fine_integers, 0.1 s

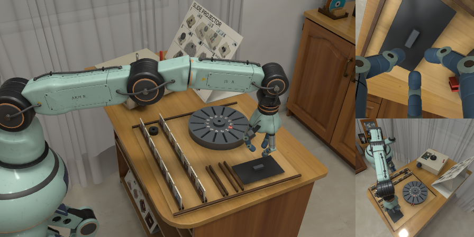R 626 -282 101, -1 -1 -100, 5 100 -1, 29, tips 0 -22 147, 19 11 147, -19 11 147. Base. Camera 9 -994 918, 33 72 -61, 91 -42 0
62582,-28201,10055,-731,-31352,128,2857,0,-2220,14692,1946,1127,14682,-1913,1119,14695,0,0,0

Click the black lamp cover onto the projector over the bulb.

62877,-28822,9197,-726,-31387,168,2892,0,-2278,14709,1969,1121,14666,-1913,1114,14672,1,0,0
